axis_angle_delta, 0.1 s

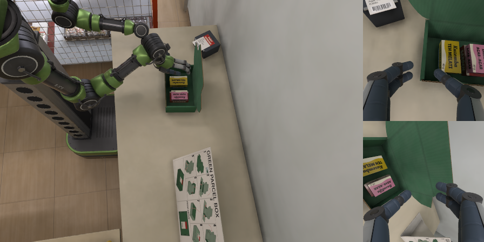R 568 -38 1088, 77 -5 -64, 63 -17 76, 46, tips 0 -32 145, 12 32 147, -12 31 146. L 507 120 906, 58 0 -82, 0 -100 0, 39, tips 0 29 145, 12 -27 146, -12 -28 147. Base. Camera 446 -613 2103, 10 31 -95, 100 -5 8

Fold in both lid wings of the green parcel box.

right position: 1.1 0.8 2.8; rotation: -0.61 -0.16 0.78 9.3; gripper: 4.6; thumb: 0.0 0.0 0.0; index: 0.0 0.0 0.0; middle: 0.0 0.0 0.1
left position: 0.0 0.0 0.0; gripper: 4.0; thumb: 0.0 0.0 0.0; index: 0.0 0.0 0.0; middle: 0.0 0.0 0.0
base: 0.0 0.0 0.0
